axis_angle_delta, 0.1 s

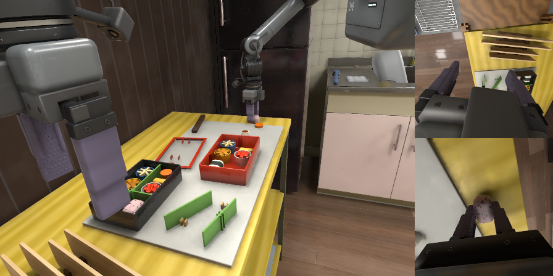R 327 -481 882, 0 0 -100, -34 -94 0, 35. L 420 420 1151, 0 0 -100, 90 -43 0, 94. Base. Camera 244 593 1279, 24 -88 -41, -97 -23 -8

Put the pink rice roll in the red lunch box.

right position: 0.0 0.0 1.0; gripper: 3.5
left position: 0.0 0.0 0.0
